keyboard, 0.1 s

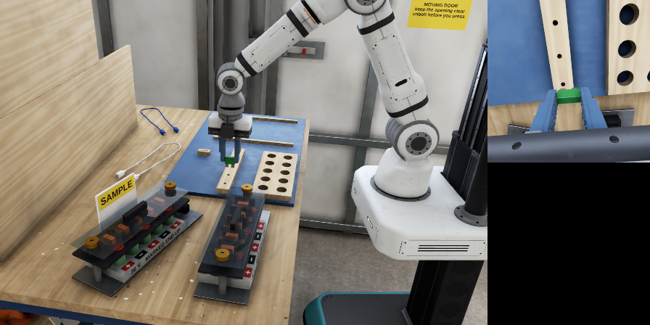R -24 561 1088, 0 100 1, 98 0 -19, 28. Camera 667, 1 47 88, 100 -2 0

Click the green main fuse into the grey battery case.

> d9 f1 s21 x27
